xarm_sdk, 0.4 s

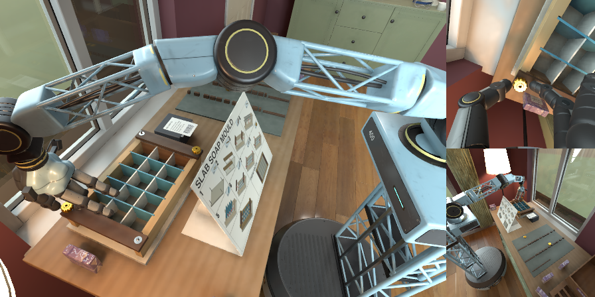R 976 193 119, 0 0 -100, -99 -15 0, 35, tips 0 -30 176, 30 122 159, 0 28 178, -30 122 159. Base. Camera 549 500 726, 4 -70 -72, -99 -12 6
arm.set_servo_cartesian([976.1, 192.8, 119.0, -179.9, -0.1, -81.1])
arm.set_gripper_position(195)
arm.move_thumb(0.0, -30.3, 175.8)
arm.move_index(30.3, 122.0, 159.4)
arm.move_middle(0.0, 28.1, 178.2)
arm.move_ring(-30.3, 122.4, 159.1)
base.move(0.0, 0.0, 0.0)

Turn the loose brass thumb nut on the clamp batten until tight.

arm.set_servo_cartesian([975.7, 193.6, 119.0, -179.9, -0.2, -82.4])
arm.set_gripper_position(148)
arm.move_thumb(0.0, -25.8, 175.8)
arm.move_index(30.3, 125.0, 156.5)
arm.move_middle(0.0, 23.1, 178.2)
arm.move_ring(-30.3, 124.9, 156.7)
